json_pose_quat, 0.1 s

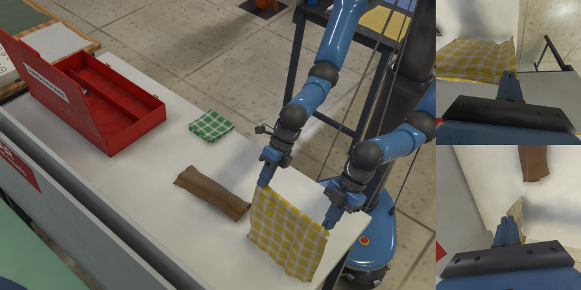R 706 -70 240, 47 0 -88, -88 -1 -47, 3. L 706 159 253, 47 0 -88, 18 98 10, 2. Base. Camera 1457 400 1305, -52 -46 -72, -68 74 3
{"right": {"position": [0.706, -0.070, 0.240], "rotation": [0.172, -0.690, 0.682, -0.172], "gripper": 0.003}, "left": {"position": [0.706, 0.159, 0.253], "rotation": [0.242, 0.100, 0.965, 0.025], "gripper": 0.002}, "base": [0.000, 0.000, 0.000]}

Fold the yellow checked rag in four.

{"right": {"position": [0.683, -0.070, 0.229], "rotation": [0.162, -0.692, 0.684, -0.166], "gripper": 0.000}, "left": {"position": [0.682, 0.159, 0.243], "rotation": [0.231, 0.101, 0.967, 0.026], "gripper": 0.001}}
